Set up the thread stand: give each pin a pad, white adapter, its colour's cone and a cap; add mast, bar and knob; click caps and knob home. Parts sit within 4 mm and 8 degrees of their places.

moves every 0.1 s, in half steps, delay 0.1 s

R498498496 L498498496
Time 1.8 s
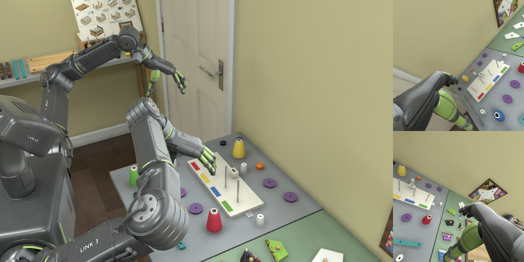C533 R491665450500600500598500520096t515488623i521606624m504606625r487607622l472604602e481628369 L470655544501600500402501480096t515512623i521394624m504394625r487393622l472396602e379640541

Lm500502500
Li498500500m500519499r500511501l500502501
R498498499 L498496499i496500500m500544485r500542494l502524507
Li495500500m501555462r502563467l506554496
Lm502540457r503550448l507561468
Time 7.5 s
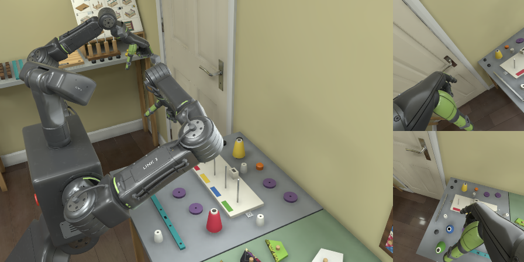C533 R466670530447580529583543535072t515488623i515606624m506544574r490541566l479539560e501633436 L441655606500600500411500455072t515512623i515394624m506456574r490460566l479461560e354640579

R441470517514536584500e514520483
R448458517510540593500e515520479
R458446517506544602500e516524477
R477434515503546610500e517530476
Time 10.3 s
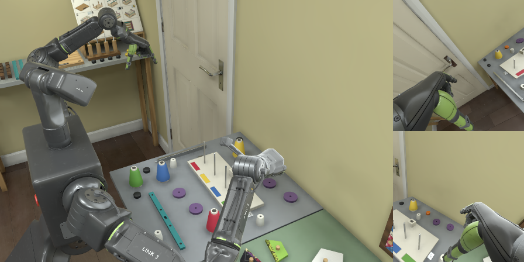C533 R546689471496590544579476557072t515488623i515606624m506544574r490541566l479539560e499684372 L441655606500600500411500455072t515512623i515394624m506456574r490460566l479461560e354640579

R512544418477504515500e482494473
R506532433482502512500e487498481
R502522452486500510500
R499512470
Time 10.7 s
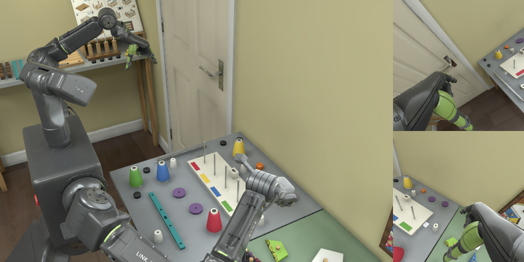C533 R549700451484595528582497557072t515488623i515606624m506544574r490541566l479539560e495683365 L441655606500600500411500455072t515512623i515394624m506456574r490460566l479461560e354640579

R499504487496500502500
hold
R500498500500500500500
hold
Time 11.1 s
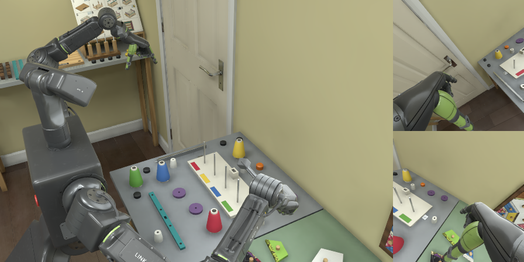C533 R549701448482595525582500557072t515488623i515606624m506544574r490541566l479539560e494683365 L441655606500600500411500455072t515512623i515394624m506456574r490460566l479461560e354640579

R498498499 L498498499
hold
hold
R497496498
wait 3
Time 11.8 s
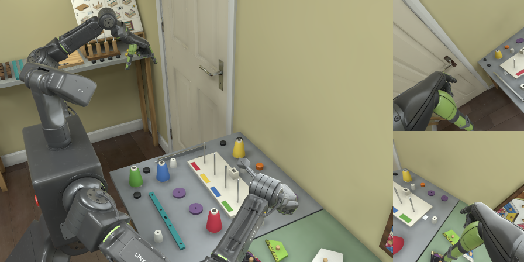C533 R549701448482595525582500557072t515488623i515606624m506544574r490541566l479539560e494683365 L441655606500600500411500455072t515512623i515394624m506456574r490460566l479461560e354640579

R485490511500504500500t500508502i500493502
R467488526502510501500t500512501i500489501
R447504543502518501500t500512501i500487501
R429526558502522501500t500511500i500488500
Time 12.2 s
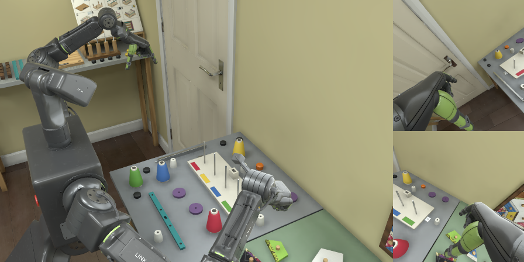C533 R544700452483595527585500552058t515497625i515596626m506544574r490541566l479539560e495683365 L441655606500600500411500455072t515512623i515394624m506456574r490460566l479461560e354640579

R420538564502524501500t500505500i500499500
R420542564503524500500t500513500i500487500m500500499r500500498l500500499
R422546565503526502500t500504500i500496500m501500500r500499500
R422546565503526502500t500503500
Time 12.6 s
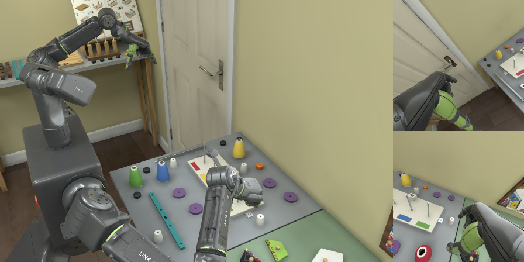C533 R528708466489594531593500536040t515509625i515584626m506544574r490540565l479539559e496687369 L441655606500600500411500455072t515512623i515394624m506456574r490460566l479461560e354640579

R422544565502524501500m500500501r500500501
R421546566503524500500
R422546565503526500500
R423546563503526500500
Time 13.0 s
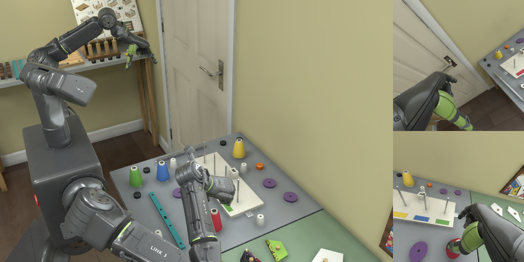C533 R511719480494594534598500518040t515509625i515585626m506544574r490540566l479539559e501698385 L441655606500600500411500455072t515512623i515394624m506456574r490460566l479461560e354640579

R428554557503524500500
R435564550503524500500e480556587
R456566535502520501500e477544557
R474558519502514501500
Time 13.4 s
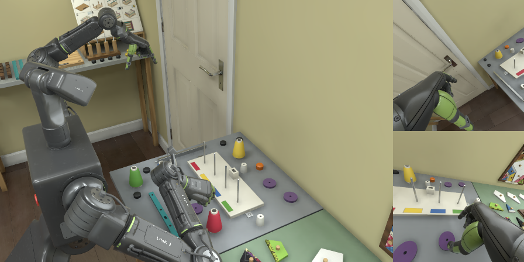C533 R496733493501593537600500498040t515509625i515585626m506544575r490540566l479539559e498714409 L441655606500600500411500455072t515512623i515394624m506456574r490460566l479461560e354640579

R489544505502508501500
R496530499501504498500
R498514499
R500504500500500500500
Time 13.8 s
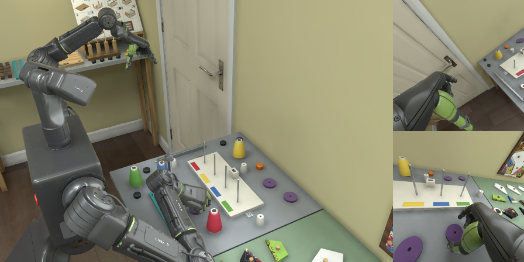C533 R494740494503593537600499494040t515509625i515585626m506544575r490540566l479539559e495717409 L441655606500600500411500455072t515512623i515394624m506456574r490460566l479461560e354640579

R501498498
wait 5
R501498498
hold
hold
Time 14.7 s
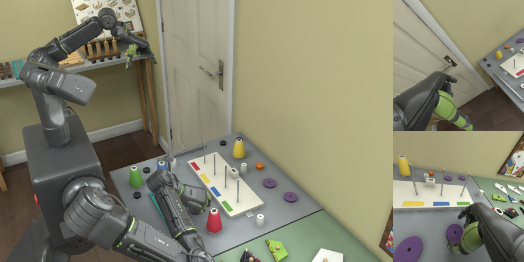C533 R494740494502593537600500494040t515509625i515585626m506544575r490540566l479539559e495717409 L441655606500600500411500455072t515512623i515394624m506456574r490460566l479461560e354640579

hold
R500500497
R495506497
R493508495502502501500
R495508497
R500508497500500500500
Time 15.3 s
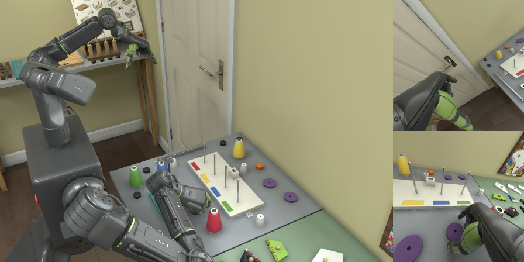C533 R494741494502593538600500493040t515509625i515585626m506544575r490540566l479539559e494718409 L441655606500600500411500455072t515512623i515394624m506456574r490460566l479461560e354640579

R501510498
R501510498
R500510497
R500498497
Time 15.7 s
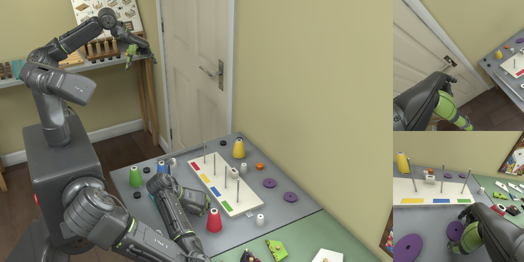C533 R494743494502593538600500494040t515509625i515585626m506544575r490540566l479539559e494719408 L441655606500600500411500455072t515512623i515394624m506456574r490460566l479461560e354640579

Rt499500500
hold
hold
hold
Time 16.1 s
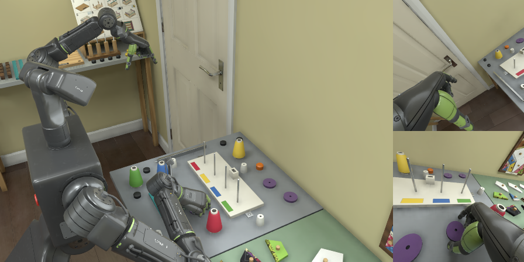C533 R494743494502593537600500494041t515509625i515585626m506544575r490540566l479539559e494719408 L441655606501600500411500455072t515512623i515394624m506456574r490460566l479461560e354640579

hold
R498500499
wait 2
R500502497t500505500i499494500
Rt500511500i499488500
Ri500489500
Rt500510500i501495500
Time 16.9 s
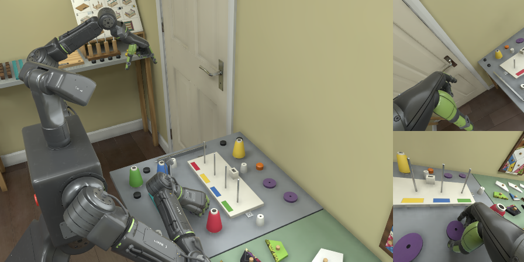C533 R494743494502593538600500494032t516514625i515577626m506544575r490540566l479539559e494719408 L441655606501600500411501455072t515512623i515394624m506456574r490460566l479461560e354640579

Rt499500499i500497499
Rt500504499i501493499m500500498r500500498l500500499
Rt500509499i501488498m500500497r500500497l500500497
Rt500511499m500500497l501500497
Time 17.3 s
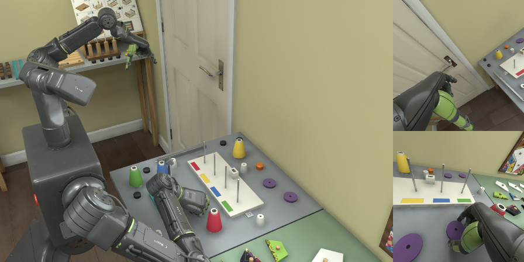C533 R494743494502593537600500494031t516514624i515575625m506544573r490540565l479539558e494719408 L441655606501600500411500455072t515512623i515394624m506456574r490460566l479461560e354640579

R501498498t500513498i501488498m500500497r500500497
R501484498m500500497r500500497l501501498
R503464502501496498500m500500497r500500497l500501498
R519444518501490498500m500500497r500500497l500500498
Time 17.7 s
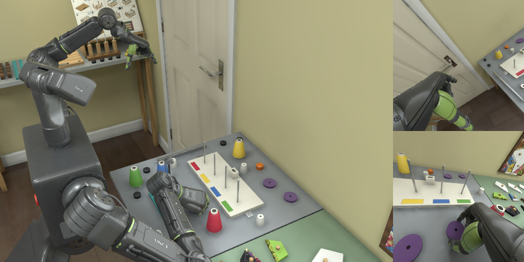C533 R494740494502593538600500495030t515514624i515574625m506544569r490540561l479540555e494718409 L441655606500600500411500455072t515512623i515394624m506456574r490460566l479461560e354640579

R539432535500484500500m500500497r500500497l500500498
R556430549500480500500e536450528
R568432553500478500500m500500497r500501498l500501498e537446524
R578430538500476500500e531446508
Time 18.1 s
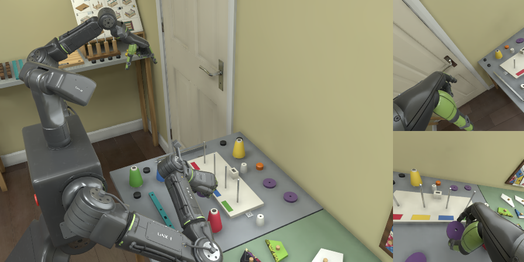C533 R503728503498593537600500507030t515514624i515574625m506544566r491540558l479540553e499711413 L441655606500600500411500455072t515512623i515394624m506456574r490460566l479461560e354640579

R583430515502476501500e528446488
R585432484503478500500t501513499m500501498r499501499l500501499
R583438463503480500500
R569450458501482498500
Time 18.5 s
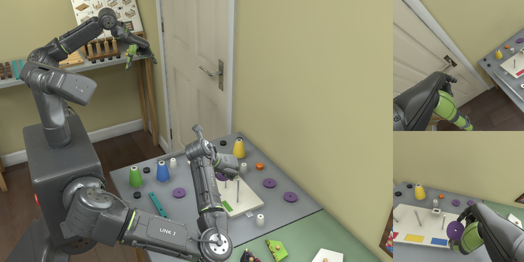C533 R523712503490593536597500526030t515514624i515574625m506545563r490541557l478541551e507698408 L441655606500600500411500455072t515512623i515394624m506456574r490460566l479461560e354640579

R553470464500486500500r500501499
R533494477500492500500
R515510489
R503512495
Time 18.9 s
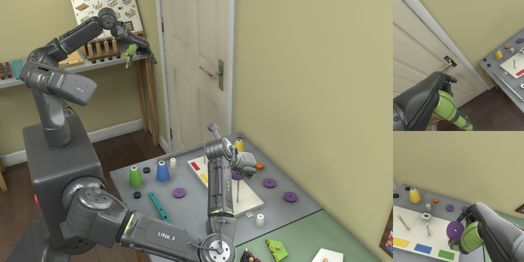C533 R531709499488593535595500532030t515515624i515574625m506545563r490542556l478542551e507695403 L441655606500600500411500455072t515512623i515394624m506456574r490460566l479461560e354640579

R500504497501500498500
hold
hold
hold
hold
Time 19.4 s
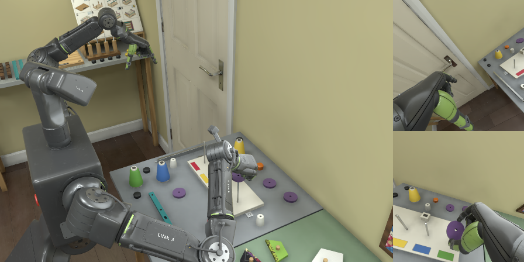C533 R531710498488593536595499532030t515515624i515574625m506545563r490542556l478542551e507696402 L441655606500600500411500455072t515512623i515394624m506456574r490460566l479461560e354640579

hold
R498502499
R500506500t502512498r500501499
R500508500
R501508498
R500508497
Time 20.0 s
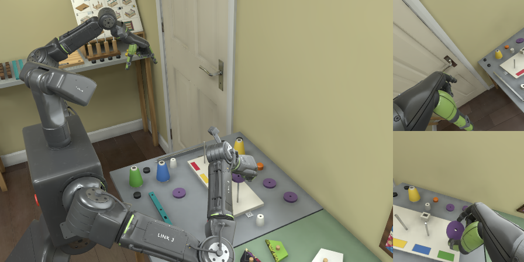C533 R531712499488593536595500532030t516515624i515574625m506545563r490543556l478542551e506697402 L441655606500600500411500455072t515512623i515394624m506456574r490460566l479461560e354640579

R500508497
R500508497
R500508497
hold
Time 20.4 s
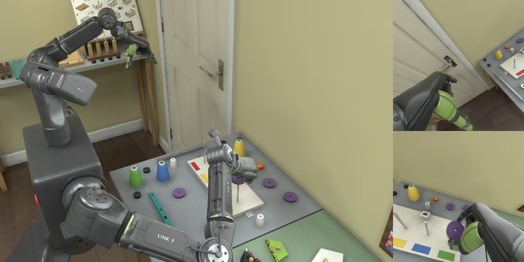C533 R531714499488593536595500532030t517514624i515574625m506545563r490543556l478542551e506698402 L441655606500600500411500455072t515512623i515394624m506456574r490460566l479461560e354640579

hold
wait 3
R498498496
hold
hold
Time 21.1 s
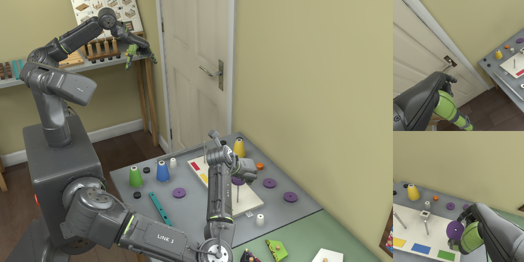C533 R531715499488593536595499532030t517514624i515574625m506545563r490543556l478542551e506698401 L441655606500600500411500455072t515512623i515394624m506456574r490460566l479461560e354640579

hold
R500512497499498502500
R500530497
R498550496
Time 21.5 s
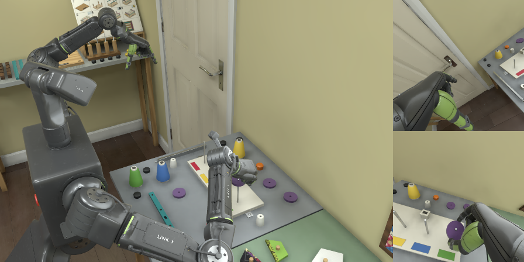C533 R531717499487593535594500533030t517515624i515574625m506545563r490543556l478542551e505699401 L441655606500600500411500455072t515512623i515394624m506456574r490460566l479461560e354640579

R498560496
R498566499
R498564499e486522492
R498554499e489518492
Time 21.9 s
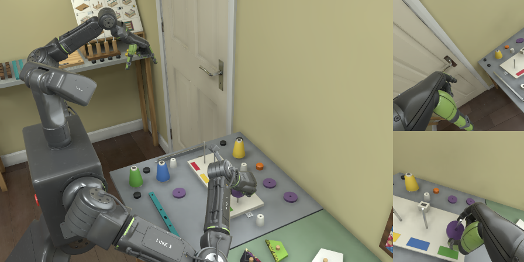C533 R531732499487593535594501533030t517515624i515575625m506545563r490543556l478542551e502705399 L441655606500600500411500455072t515512623i515394624m506456574r490460566l479461560e354640579

R500542497e489516495
R498530496e492514497
R498518499t499512499e496508499
hold
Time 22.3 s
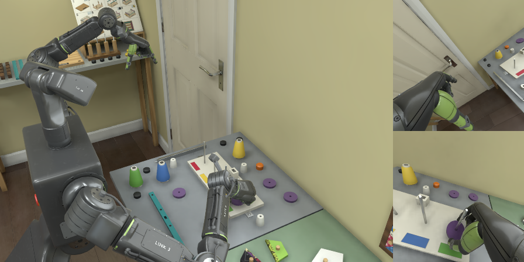C533 R531738499487593535594500533030t517515624i515575625m506545563r490543556l478542551e500707398 L441655606500600500411500455072t515512623i515394624m506456574r490460566l479461560e354640579

hold
hold
Rt500506499i500494499
Rt501500500i500499500
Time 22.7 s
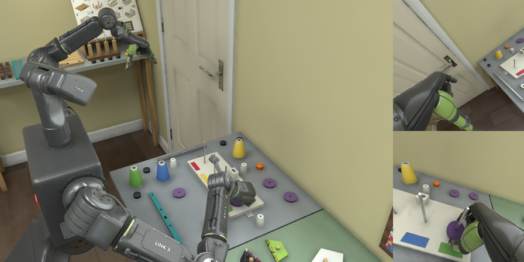C533 R531739499487593535594500533030t515515624i515575625m506545563r490543556l478542551e500708398 L441655606500600500411500455072t515512623i515394624m506456574r490460566l479461560e354640579

Rt500498500i500502500
Rt500496500i500504500
Rt500493500i501509500m500499503r500499502l500499501
R500498497t499495500i500508500m500499506r500497503l501497503
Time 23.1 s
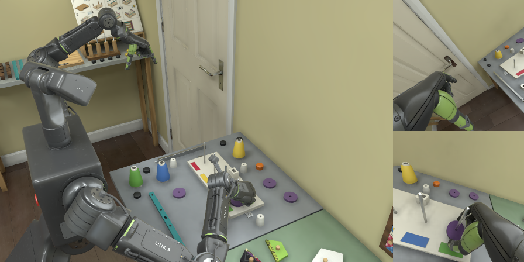C533 R531739499487593535594500533035t516512624i515578625m506545563r490543556l478541551e500708398 L441655606500600500411500455072t515512623i515394624m506456574r490460566l479461560e354640579

Rt500498500i500505500r500498506l500498505
Rm500500506r500499504
R500494497t500501500m500500506l500500502
R498484496r500500502l500501503
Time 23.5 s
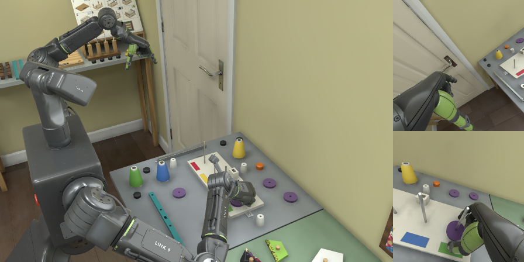C533 R531739499487593535594500533041t516508624i515585625m506543570r490540561l478539556e500708398 L441655606500600500411500455072t515512623i515394624m506456574r490460566l479461560e354640579

R500466497
R498448499m500500501r500500502l501500502
R498426499r500500502l501500501
R500404497r500500502
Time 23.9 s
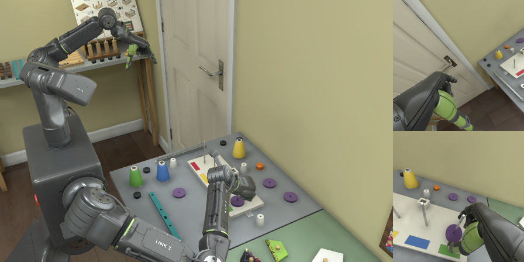C533 R531731499487593535594500533041t515509624i515585625m506543574r490540563l478540558e501706399 L441655606500600500411500455072t515512623i515394624m506456574r490460566l479461560e354640579

R507404505500506500500r500500502l500500501
R520420517500516500500e524460539
R536454528500524500500
R550492540500532500500
